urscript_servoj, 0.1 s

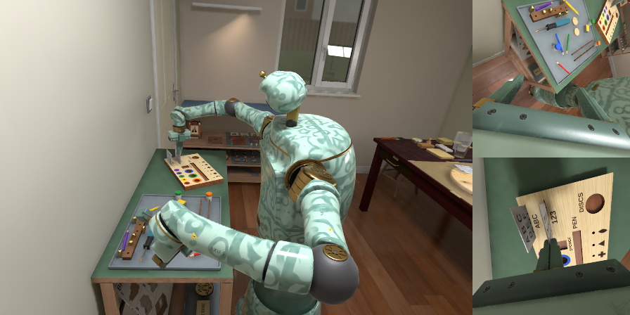R joints 110 67 -119 64 -104 89 -147, 498 -580 100, 1 -1 -100, -91 -42 -1, 0. L joints 117 80 -105 110 151 -86 8, 425 297 220, 2 -60 -80, -68 -59 43, 105. Torso joints 299. Base. Camera 367 873 735, -11 -90 -41, -99 10 6
servoj([1.9274, 1.1725, -2.0781, 1.1095, -1.8177, 1.5589, -2.5692]) # right
rq_move(254) # right
servoj([2.0343, 1.3889, -1.8259, 1.9282, 2.6412, -1.5005, 0.1443]) # left
rq_move(11) # left
set_torso([0.299])
set_base([0.000, 0.000, 0.0000])

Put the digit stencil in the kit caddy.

servoj([1.9100, 1.1556, -2.0729, 1.0604, -1.7849, 1.5724, -2.6133]) # right
